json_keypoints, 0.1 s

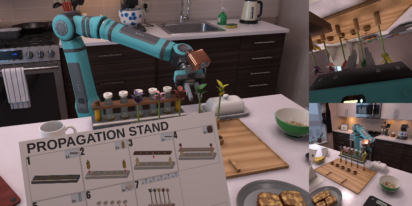R 485 381 126, 90 3 -43, -3 100 0, 24. Camera 1488 79 582, -90 14 -42, 15 99 -1
{"arm": {"points": [376.4, 378.1, 177.4, 485.4, 359.3, 125.8, 484.2, 403.1, 125.9]}}

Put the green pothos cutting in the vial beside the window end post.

{"arm": {"points": [377.3, 377.9, 177.2, 486.6, 359.2, 126.4, 485.3, 403.0, 126.5]}}
